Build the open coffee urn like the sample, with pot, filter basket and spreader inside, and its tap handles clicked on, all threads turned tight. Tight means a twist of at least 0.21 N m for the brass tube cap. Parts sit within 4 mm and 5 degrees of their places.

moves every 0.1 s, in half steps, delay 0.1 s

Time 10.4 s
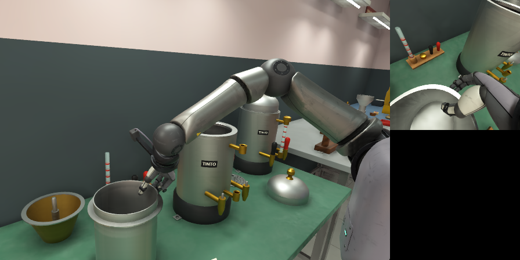C516 R477587394446584496548534581031t513517604i520561605m505560605r491534555e551509398

Rt500504500i500495500m500495500
Ri500495500m500495500
Rt500504500i500495500m500495500
Rt500504500i500494500m500495500
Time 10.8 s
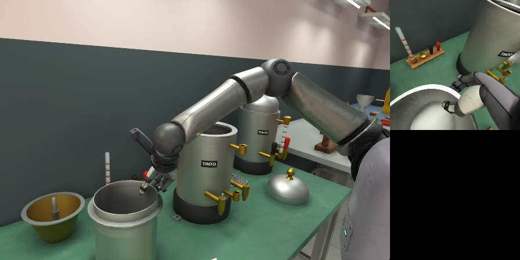C516 R477587394446584496548534581021t513521604i520555606m505554605r491534555e551509398

Rt500504500i500500499m500495500
Rt500504500i500500499m500495500
Rt500504500m500495500
Rt499504500m500495500
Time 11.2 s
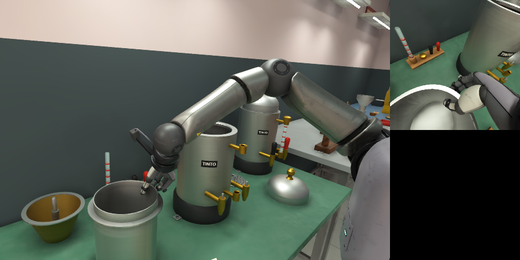C516 R477588394446584496548534581013t513526604i520554605m505548605r491534555e551509399

Rt499504500i500499500m500500499
Rt500504500i500500501
Rt500504500i500501500m500501499
Rt500504500i500500499
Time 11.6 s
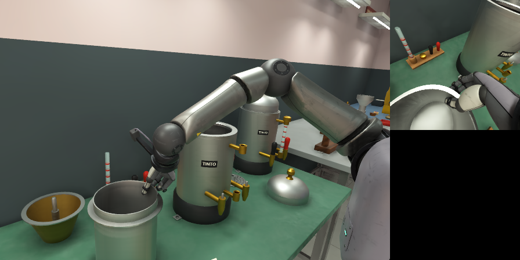C516 R477588394446584496548534581008t513531604i520555606m505547605r491534555e551509399

Rt500504500i500499499
Rt501508497i499495499m500496498
Rt504526486i498485495m499487493r500500498
Rt507539472i497476490m498479487
R501490497t508541466i496475487m498477484r500500497
R501476497t508541467i498476488
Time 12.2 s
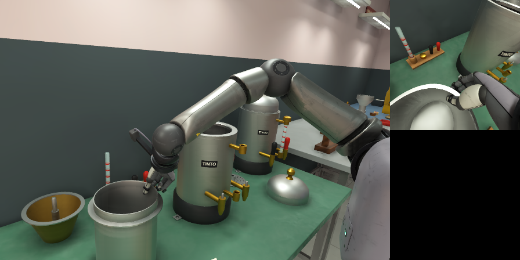C516 R477588394446584496548534581002t512535603i518552605m505547604r491534554e551509398

R501458497i500478489r500500498
R502440499498500501500r500500498e520472499
R504422498t510540468m498475484r500500498
R504402500496500500500
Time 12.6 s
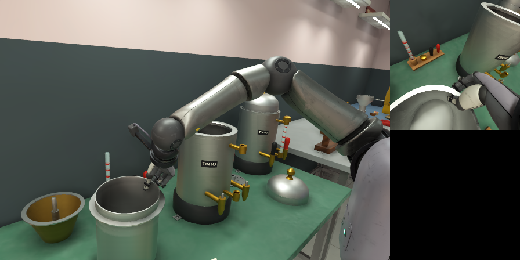C516 R477583394447585497548533581001t511536603i518551604m506548604r491534552e552507398

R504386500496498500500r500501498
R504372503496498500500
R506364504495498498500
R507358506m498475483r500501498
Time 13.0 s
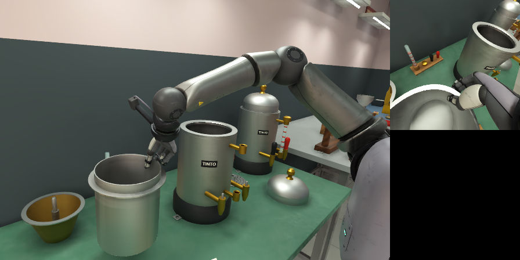C516 R477566394448585496548533581001t511536603i517551604m505548604r491534549e557500398

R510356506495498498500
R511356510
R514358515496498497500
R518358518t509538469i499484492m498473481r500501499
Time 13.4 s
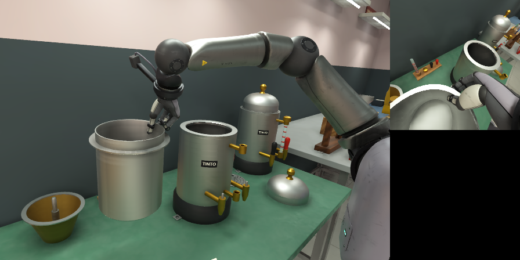C516 R478543396450586494548534581000t512537603i517547603m506549605r491535547e562495397

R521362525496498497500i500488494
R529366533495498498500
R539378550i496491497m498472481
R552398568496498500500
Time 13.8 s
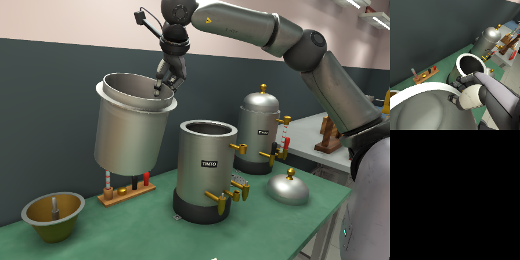C516 R481520400452587492548533581000t510537602i522544602m505549605r491536547e563492394

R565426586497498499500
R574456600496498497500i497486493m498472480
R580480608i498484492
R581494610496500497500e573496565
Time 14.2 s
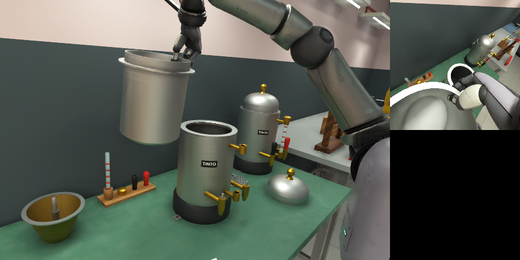C516 R491507413454588491548534581000t512538602i517547604m505549605r491536547e569490398

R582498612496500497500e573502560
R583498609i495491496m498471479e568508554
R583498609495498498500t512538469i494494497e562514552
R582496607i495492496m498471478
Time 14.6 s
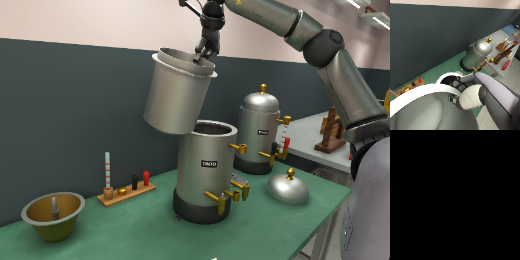C516 R504507433456589490548533581000t510538602i523544602m506549605r491536547e581490408

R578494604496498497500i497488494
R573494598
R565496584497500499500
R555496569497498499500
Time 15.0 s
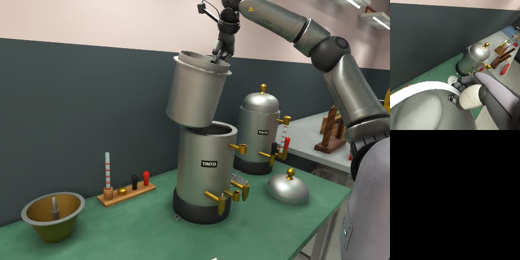C516 R517507451458590488548534581000t510538602i519546603m505549605r491536547e590493416

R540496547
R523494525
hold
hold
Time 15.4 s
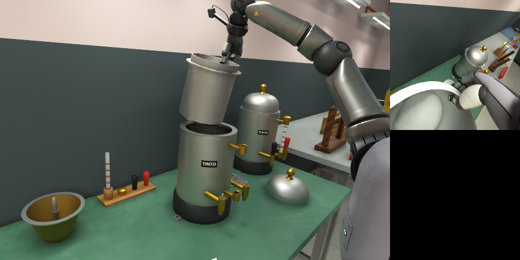C516 R525507461459590487548533581000t510538602i519546603m505549605r491536547e593495419

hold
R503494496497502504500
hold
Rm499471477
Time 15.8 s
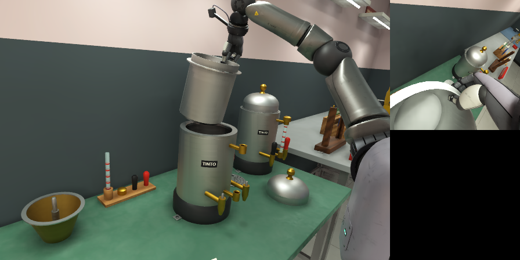C516 R525507462459590487548533581000t510538602i519546603m505549605r491536547e593495419

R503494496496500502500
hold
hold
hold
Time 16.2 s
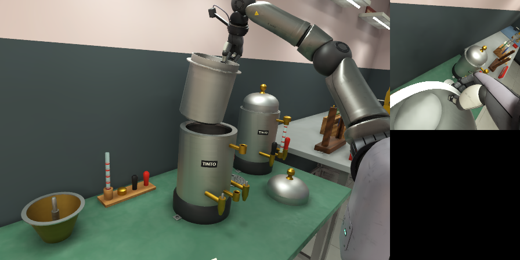C516 R525507462459590486548534581000t510538602i519546603m505549605r491536547e593495419

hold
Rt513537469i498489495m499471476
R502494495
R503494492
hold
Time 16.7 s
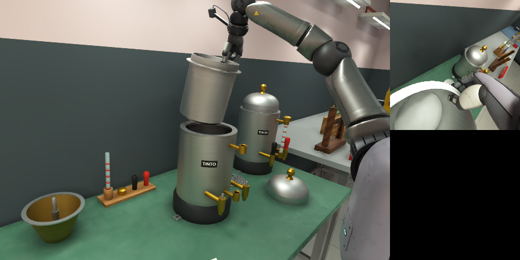C516 R525507462459590486548534581000t511538602i520546603m505549605r491536547e592495419

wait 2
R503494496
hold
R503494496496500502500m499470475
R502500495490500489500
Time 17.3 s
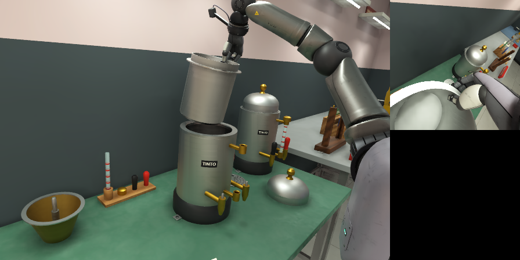C516 R525507461459590486548534581000t511538602i520546603m505549605r491536547e593495419

R501506493485500478500
R498516492484498475500
R498524492486498480500
R502534495
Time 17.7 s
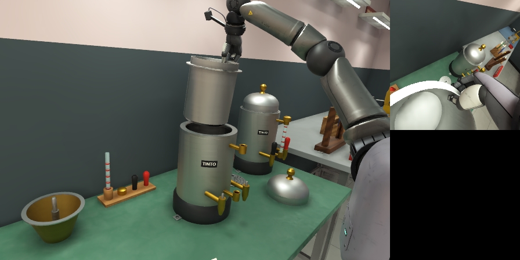C516 R525509461468593481551534579000t511538602i520546603m505549605r491536547e586495417

R505544496
R505558497
R503570496
R500590496
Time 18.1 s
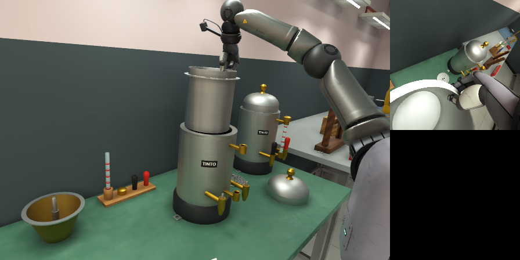C516 R525517461473594478553533578000t511538602i520546603m505549604r491536547e587497419

R488614494
R477630489t509538469i496484492m499477487
R478496495500500500500 B500500500
hold
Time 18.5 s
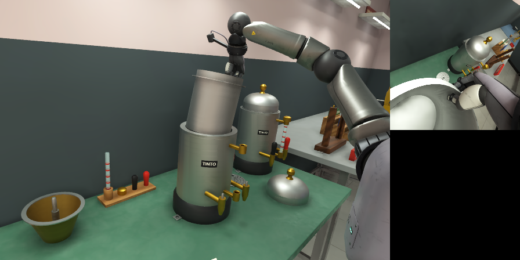C516 R531523463471593477552535578000t512537602i520545602m504546602r491536545e593500423

R483498497502502499500
hold
hold
hold
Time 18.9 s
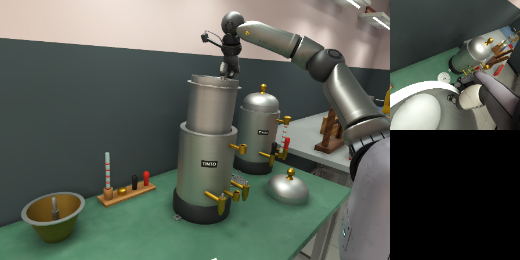C516 R527524462472594478553534578000t512537602i520544603m505548604r491536546e593500423

hold
hold
hold
Rt509539468i496486492m498477485
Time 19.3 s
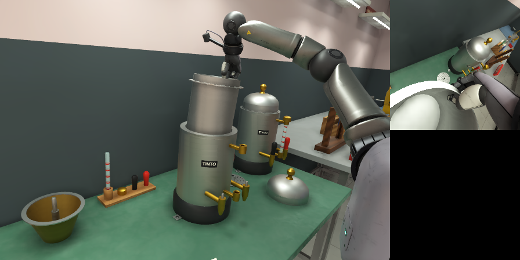C516 R528523463472593479553534578000t512537602i520544603m505548604r491536546e593499423

R498494496
R495496494503500496500
R489498490506500493500
R485504487506500488500
R487512486506500490500
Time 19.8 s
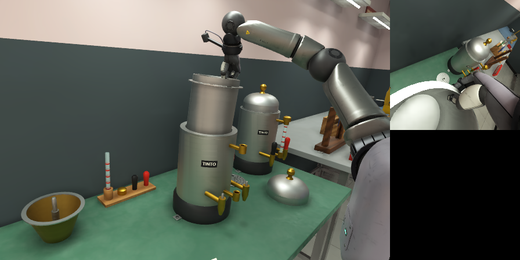C516 R527523462474594480553532578000t512537602i519545603m505548604r491537546e592499422

R491524491504502494500
R497536495
R501548497
R501558497
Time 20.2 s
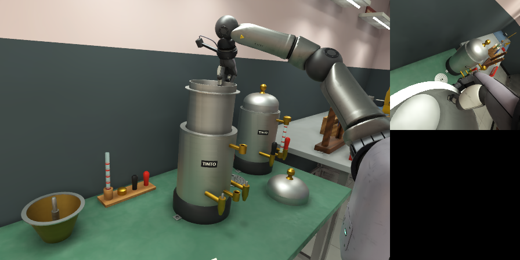C516 R525527461478596483555526579000t511537602i518545603m505548604r491537546e590499422

R501570497498500501500
R501574497
R502570499m498476484
R504560498
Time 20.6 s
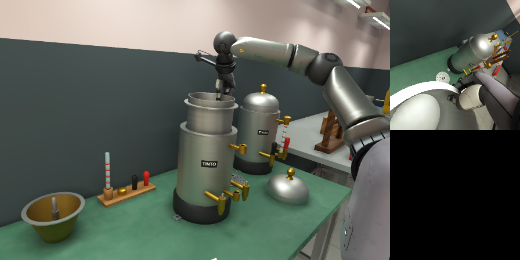C516 R525539461479596483555526579000t511537602i518544603m506548604r491537546e593503425

R503546496
R503536496
R501526497
R501518497
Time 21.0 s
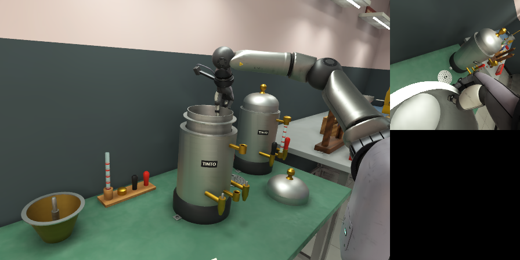C516 R525549461479596483555526579000t511537602i518544603m505548604r491536546e594505428

hold
hold
hold
hold
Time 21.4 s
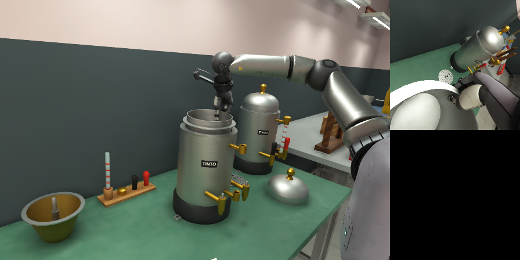C516 R525552461479596483555526579000t511537602i518544603m505548604r491536546e595506428

R502494499500500500500t506527484i499492496m499484491
R503492501t501505498i500498499m500497499
R503490501t500499500i500501500m500501500
R504488505t500498500i500503500m500503500
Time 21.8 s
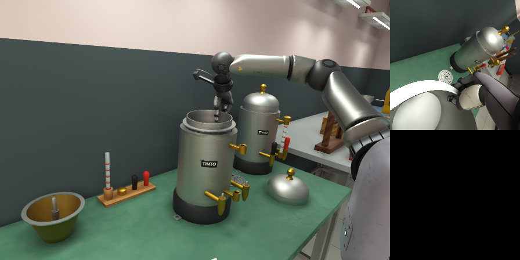C516 R525552461479596484555526579000t511535603i519545603m505548604r491536546e594506428

R506488504t500498499i500504500m500504500
R506490504t501494499i500506500m500507500r500499501
R506490504t502483500i500517501m500514500r500499504
R504492503t503478500i500523501m500515501r500499504
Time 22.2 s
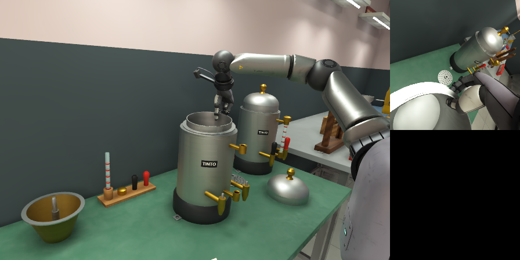C516 R526551462479596483555526579013t510528603i519553604m505554605r491536547e595506428

R503494501t503482501i501518501m500511501r500499504
R500492500t501493501i501504501r500499505
R499478498t500500501i501496500m500501500
R499462498i500494500r500499504
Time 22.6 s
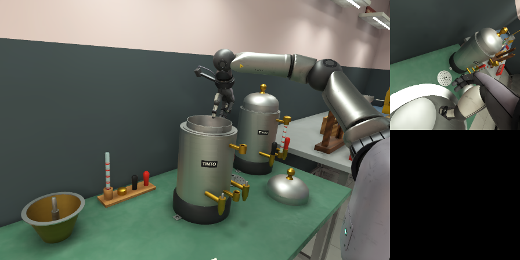C516 R526550463479596483555526579047t513510604i520571605m505567606r491534553e595506428

R495450503t500502500i500497500
R487450510
R474464525
R463482538
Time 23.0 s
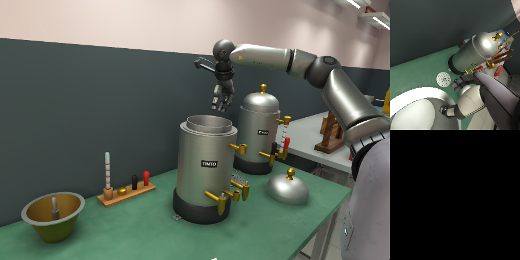C516 R525542464479596483555526579042t513512604i520567605m505567605r491534556e593504427

R460494541
R463498538
R475498523
hold
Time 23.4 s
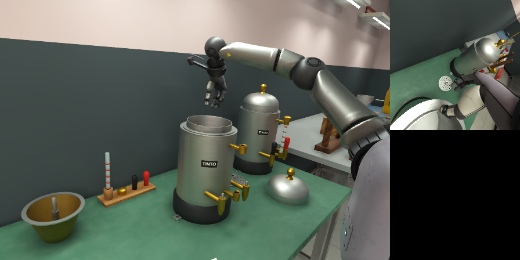C516 R518541471479596482555527579042t513512604i520567605m505567605r491534556e582506424

hold
hold
hold
hold
hold
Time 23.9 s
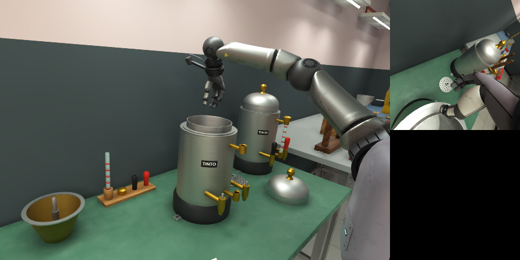C516 R518541472479596483555526579042t513512604i520567605m505567605r491534556e580507424

R500498500
R498498501
hold
R499498498
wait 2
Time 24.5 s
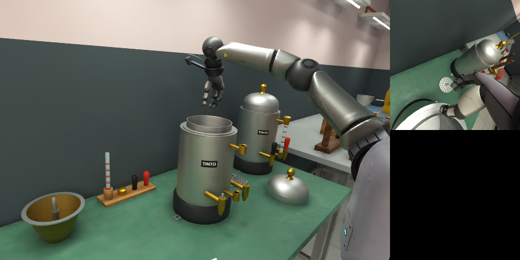C516 R517541472479596483555526579042t513512604i520567605m505567605r491534556e579507424

B501501504
B504503514
B509507528
B515511543
B519514556
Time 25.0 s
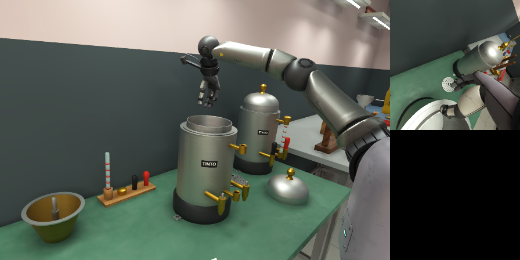C516 R511541469479596482552527581042t513512604i520567605m505567605r491534556e573507422

B521517566
B523519572
B524520575
B523519574
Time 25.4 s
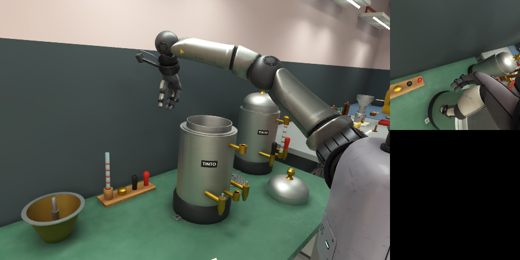C516 R475541447483596479537526589042t513512604i520567605m505567605r491534556e546507413

B522518571
B520516564
B517514554
B513510541
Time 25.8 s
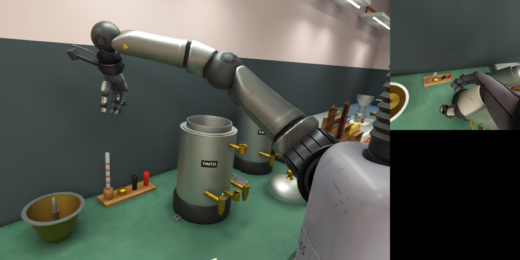C516 R441541416488596476518526595042t513512604i520567605m505567605r491534556e517507397

B509506526
B504503511
hold
hold
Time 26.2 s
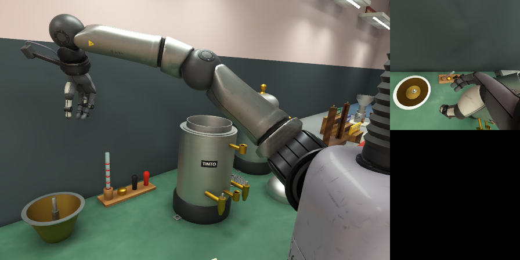C516 R429541400490596475509526596042t513512604i520567605m505567605r491534556e507507389

hold
hold
hold
hold
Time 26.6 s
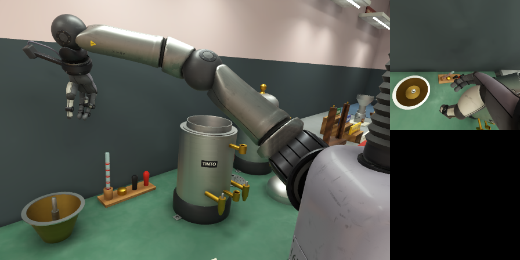C516 R429541401490596475510526596042t513512604i520567605m505567605r491534556e507507389

hold
R494520496503500507500
R487544495509500514500
R480574492513500523500
R475592490516500530500
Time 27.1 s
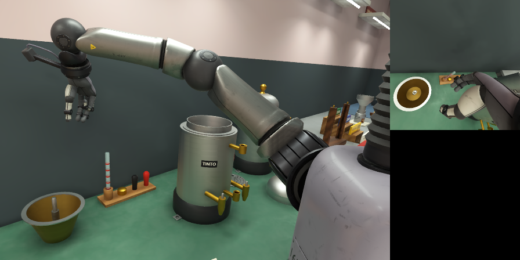C516 R428544401487596476509525596042t513512604i520567605m505567605r491534556e508507390

R472610489519500535500
R470622488520498537500
R467630487521498539500
R467630487519498540500
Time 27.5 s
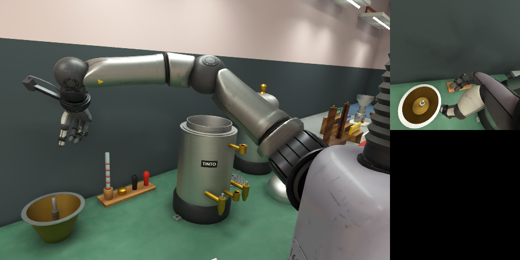C516 R423561400469594487505515599042t513512604i520567605m505567605r491534556e510510396

R469624486519498540500
R472612487517498536500
R477594489515498531500
R480574492509500524500
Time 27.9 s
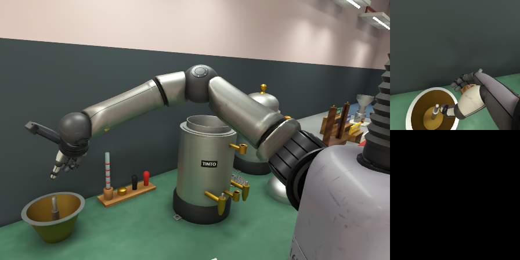C516 R416582399449586497502505600042t513512604i520567605m505567605r491534556e506516395

R488544494505500515500
R494520496
hold
hold
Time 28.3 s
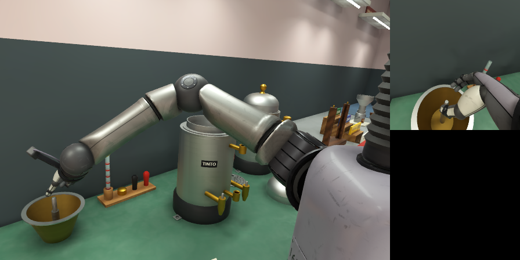C516 R413592398440580500501500600042t513512604i520567605m505567605r491534556e502521393

hold
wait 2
R500514500t500504500i500498500m500498500
R497530499503500501500t501521496i499489499m500490498r500500498
R497550499t500506500i500497500m500497500r500500499
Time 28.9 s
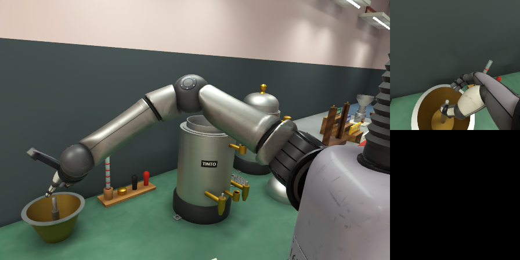C516 R413593398440580500501500600039t513514604i520566605m505566605r491534556e502521393

R497560499t502523494i499487498m500488497r500500498
R500564500t499491502i501503501m500503501r500500501
R500562500
R502552499t499485503i501507501
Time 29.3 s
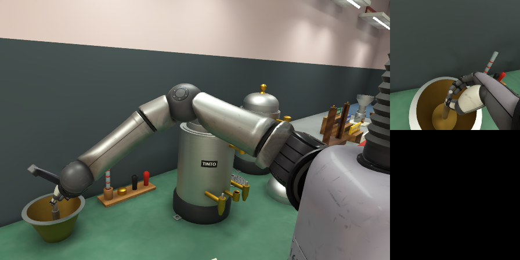C516 R412604398440580501501499600020t513526603i520558605m505559604r491534555e498526391

R502544499t500493500
R502532499
R501524497
R501514497
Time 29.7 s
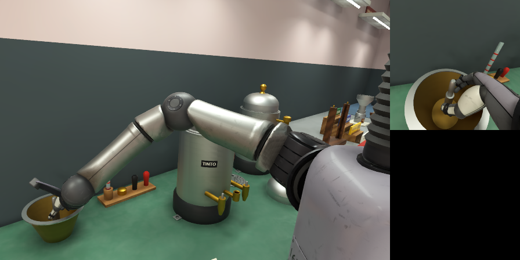C516 R412611398440580501501499600035t513515604i520563606m505563605r491534555e496531389

R501506497
R502502499
hold
hold
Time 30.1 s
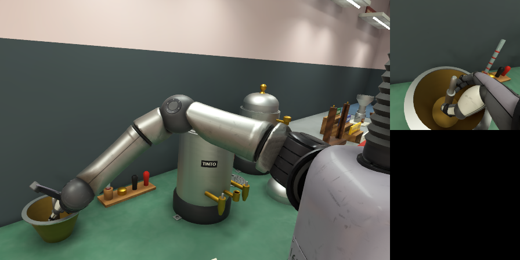C516 R412613398440580501501499600035t513515604i520563606m505563605r491534555e495533388

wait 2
Rt500505501i500494500m500495500
hold
Rt500505500i500494500m500495500
Rt500506500i500493500m500495500
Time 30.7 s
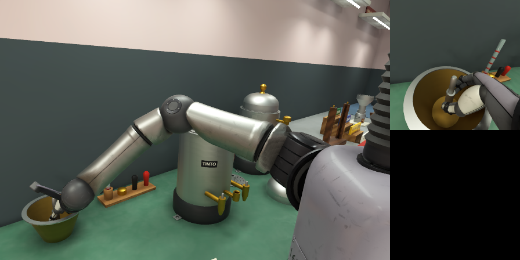C516 R412613398440580501501499600027t513519605i520558606m505559605r491534555e495533388

Rt500506500i500494500m500495500
Rt500505500i500493500m500495500
Rt500505500i500498500m500495500
Rm500495500
